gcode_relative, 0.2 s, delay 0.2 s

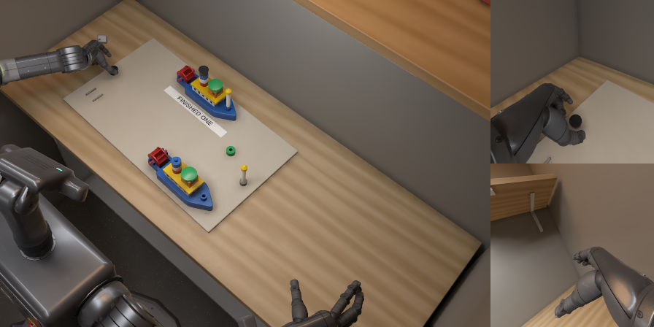R 327 -471 405, 86 38 -33, 49 -80 34, 96, tips 15 -12 123, 21 106 124, 4 106 125, -13 107 122, -28 104 102. L 587 527 57, 45 -23 -86, -45 -89 0, 41, tips 15 -8 124, 15 -85 125, 7 -43 74, -10 -41 66, -21 -39 60. Base. Camera -60 -574 1405, 41 33 -85, 67 -74 3

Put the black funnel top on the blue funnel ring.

T1 G91 G1 X-0.4 Y-0.3 Z0.0
T2 G91 G1 X-0.7 Y-1.1 Z-15.5 A0.1 B-0.5 C0.0 S27.5
T2 M100 (thumb) 0.0 -10.9 0.0
T2 M100 (index) 0.0 10.8 0.1
